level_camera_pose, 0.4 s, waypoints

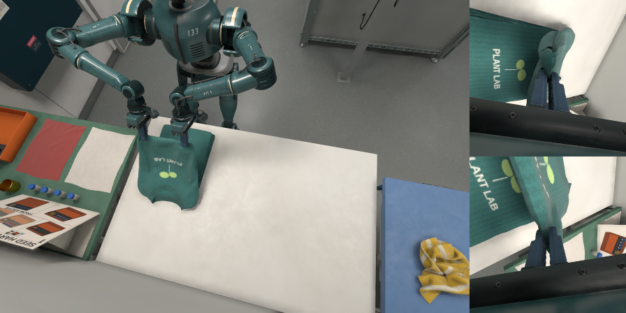R -438 853 422, -10 86 -50, -18 -51 -84, 7. L -260 853 386, -10 86 -49, -19 -50 -84, 5. Base. Camera 1886, -6 93 35, 100 6 0
R390713356490586450482449416007 L435713346490586451481450416005 B500500500

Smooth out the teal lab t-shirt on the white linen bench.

R392719363489584447482446418005 L437719354489585448482447417000
